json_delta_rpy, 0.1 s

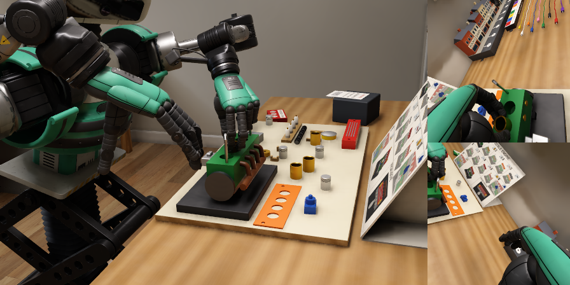R 459 -398 1028, 0 1 -100, 87 50 1, 96, tips 15 -12 123, 21 106 124, 4 106 125, -13 107 122, -28 104 102. L 454 -56 932, 0 0 -100, -65 76 0, 20, tips 15 -28 124, 24 -62 125, 6 -63 125, -10 -43 56, -22 -42 51. Base. Camera 759 -907 1256, -35 87 -34, 93 36 -6

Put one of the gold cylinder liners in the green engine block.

{"left": {"grip": 0.05}}
